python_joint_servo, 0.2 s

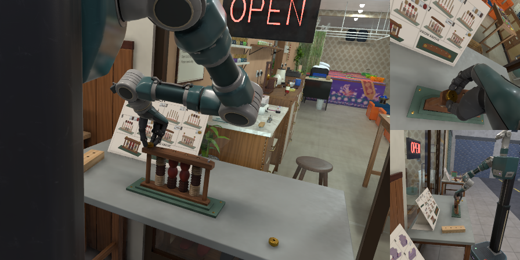R joints 43 34 -73 111 17 -104 107, 474 -93 176, -2 4 -100, 75 -66 -4, 19, tips 15 30 124, 23 64 125, 7 64 125, -10 43 56, -22 42 51. Torso joints 884. Base. Camera -457 -191 504, 96 -5 -28, -3 -100 9
arm.servo_j([0.746, 0.587, -1.267, 1.939, 0.292, -1.813, 1.871])
arm.gripper.move(0.019)
arm.move_thumb(0.015, 0.030, 0.124)
arm.move_index(0.023, 0.064, 0.125)
arm.move_middle(0.007, 0.064, 0.125)
arm.move_ring(-0.010, 0.043, 0.056)
arm.move_little(-0.022, 0.042, 0.051)
torso.move(0.884)
base.move(0.000, 0.000, 0.000)

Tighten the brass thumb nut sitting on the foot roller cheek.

arm.servo_j([0.743, 0.575, -1.263, 1.928, 0.285, -1.840, 1.892])
arm.gripper.move(0.004)
arm.move_thumb(0.016, 0.041, 0.121)
arm.move_index(0.022, 0.060, 0.124)
arm.move_middle(0.006, 0.059, 0.123)
arm.move_ring(-0.010, 0.044, 0.056)
arm.move_little(-0.021, 0.041, 0.051)
